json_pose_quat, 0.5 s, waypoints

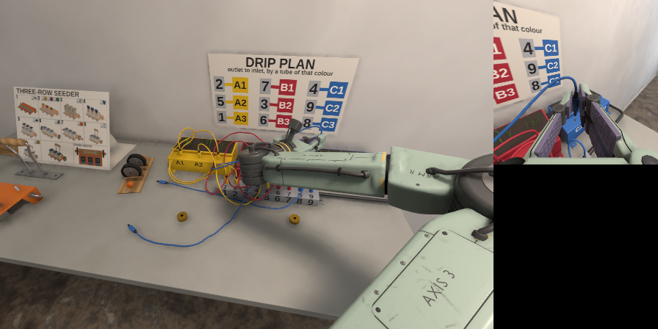R 794 -102 225, 76 -64 -13, -64 -77 1, 11. Base. Head 9 38. Camera 241 14 550, 78 12 -62, 16 -99 0
{"arm": {"position": [0.794, -0.102, 0.225], "rotation": [0.228, 0.708, -0.255, 0.618], "gripper": 0.011}, "base": [0.000, 0.000, 0.000], "head": [0.159, 0.665]}

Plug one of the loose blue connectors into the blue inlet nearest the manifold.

{"arm": {"position": [0.857, -0.174, 0.180], "rotation": [0.115, 0.678, -0.101, 0.719], "gripper": 0.000}}
